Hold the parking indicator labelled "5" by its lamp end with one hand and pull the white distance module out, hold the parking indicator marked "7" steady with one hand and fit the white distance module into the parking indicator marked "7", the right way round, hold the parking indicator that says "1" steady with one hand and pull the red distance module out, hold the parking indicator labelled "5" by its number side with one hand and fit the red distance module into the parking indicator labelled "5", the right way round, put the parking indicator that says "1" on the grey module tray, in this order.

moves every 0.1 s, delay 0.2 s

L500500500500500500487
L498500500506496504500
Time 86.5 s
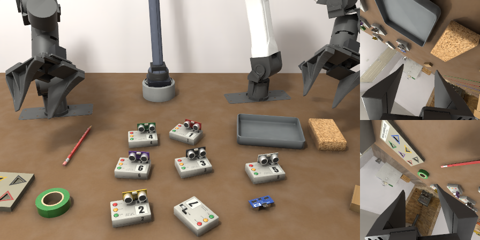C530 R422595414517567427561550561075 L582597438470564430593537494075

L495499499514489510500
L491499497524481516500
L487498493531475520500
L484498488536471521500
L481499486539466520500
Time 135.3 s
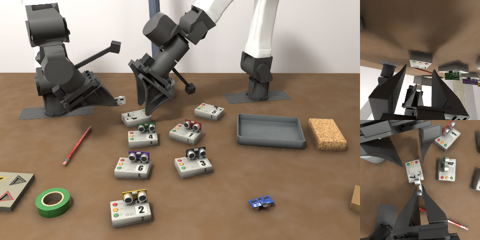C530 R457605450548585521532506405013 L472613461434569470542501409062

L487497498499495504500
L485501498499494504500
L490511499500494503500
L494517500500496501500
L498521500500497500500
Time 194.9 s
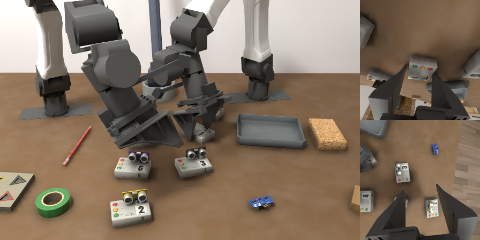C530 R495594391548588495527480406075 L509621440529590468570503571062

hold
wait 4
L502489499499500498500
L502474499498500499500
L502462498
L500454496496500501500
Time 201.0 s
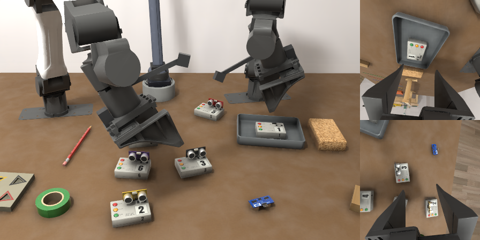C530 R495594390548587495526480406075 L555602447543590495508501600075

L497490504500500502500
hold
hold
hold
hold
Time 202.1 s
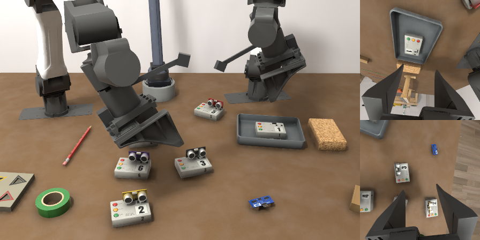C530 R495594390548587494526479406075 L555598450543590496508501600075

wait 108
L497496500
hold
hold
hold
hold
hold
hold
hold
hold
hold
hold
hold
hold
hold
hold
hold
hold
hold
hold
hold
hold
L497496500
done
